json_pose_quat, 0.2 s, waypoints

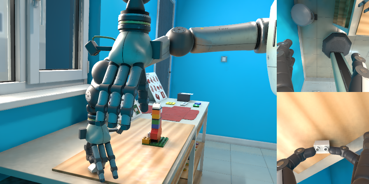R 613 43 27, 1 0 -100, -84 55 -1, 25, tips 0 -24 129, 23 91 139, 0 19 130, -23 93 137. L 395 291 279, 0 0 -100, 0 -100 0, 126, tips 0 76 145, 23 -74 147, 0 -74 147, -23 -74 147. Base. Camera 214 725 373, 36 -93 -12, -93 -36 5
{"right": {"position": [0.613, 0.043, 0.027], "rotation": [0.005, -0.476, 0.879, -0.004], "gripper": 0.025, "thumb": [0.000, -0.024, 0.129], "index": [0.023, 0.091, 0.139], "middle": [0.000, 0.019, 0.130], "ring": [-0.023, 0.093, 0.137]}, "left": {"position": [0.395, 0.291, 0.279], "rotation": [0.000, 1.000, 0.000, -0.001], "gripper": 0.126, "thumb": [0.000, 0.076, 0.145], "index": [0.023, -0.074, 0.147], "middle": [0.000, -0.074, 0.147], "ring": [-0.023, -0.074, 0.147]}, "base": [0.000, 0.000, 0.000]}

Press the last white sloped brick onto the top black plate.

{"right": {"position": [0.612, 0.040, 0.045], "rotation": [0.005, -0.468, 0.884, -0.004], "gripper": 0.010, "thumb": [0.000, -0.004, 0.117], "index": [0.023, 0.086, 0.141], "middle": [0.000, -0.010, 0.110], "ring": [-0.023, 0.088, 0.140]}}
